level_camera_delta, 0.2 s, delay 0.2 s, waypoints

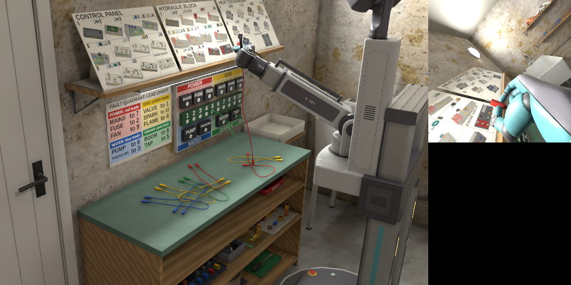R 119 389 2184, -55 5 84, 84 0 55, 0, tips 18 36 104, 19 58 104, 7 33 70, -8 29 65, -17 31 57. Base. Camera 1027, 1 37 93, 100 -2 0

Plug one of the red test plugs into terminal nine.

R460541445501506496501t500504497i501493496m500500500r500500498l501501502 B500499500
